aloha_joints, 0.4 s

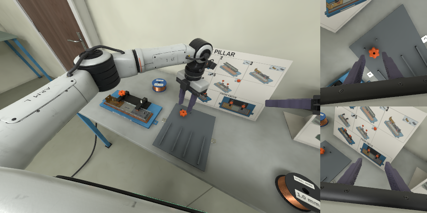R joints 12 72 11 128 -108 77 21, 485 -346 1064, 69 17 -71, 25 -97 1, 68. L joints 90 -1 -89 59 -90 91 16, 525 -35 939, 0 0 -100, -70 -71 0, 50. Torso joints 366. Base. Head 12 48. Camera 147 16 1333, 66 13 -74, 20 -98 0
[1.575, -0.018, -1.548, 1.035, -1.576, 1.595, 0.279, 0.39, 0.205, 1.257, 0.184, 2.232, -1.880, 1.336, 0.362, 0.53, 0.366, 0.000, 0.000, 0.000, 0.201, 0.838]

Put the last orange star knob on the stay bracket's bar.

[1.532, -0.003, -1.572, 1.062, -1.607, 1.542, 0.283, 0.39, 0.204, 1.256, 0.185, 2.231, -1.879, 1.336, 0.362, 0.53, 0.366, 0.000, 0.000, 0.000, 0.199, 0.838]
